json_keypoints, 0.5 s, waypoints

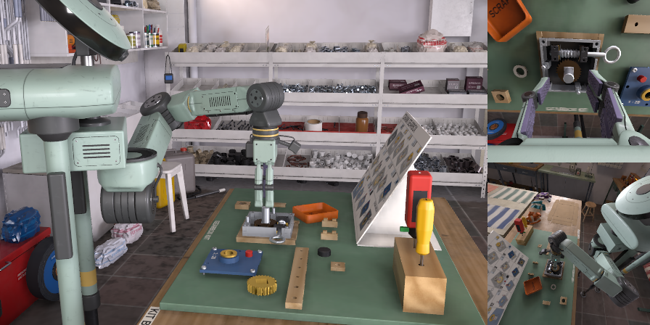R 554 54 113, 1 0 -100, -31 -95 -1, 63. Base. Camera 269 -1188 502, 18 96 -23, 98 -18 -1
{"arm": {"points": [553.0, 53.7, 232.8, 566.7, 93.9, 113.1, 540.8, 14.6, 112.6]}, "base": [0.0, 0.0, 0.000]}

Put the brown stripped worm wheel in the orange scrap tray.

{"arm": {"points": [554.0, 54.3, 175.9, 566.3, 94.5, 56.0, 540.9, 14.9, 55.8]}, "base": [-0.1, 0.2, 0.000]}
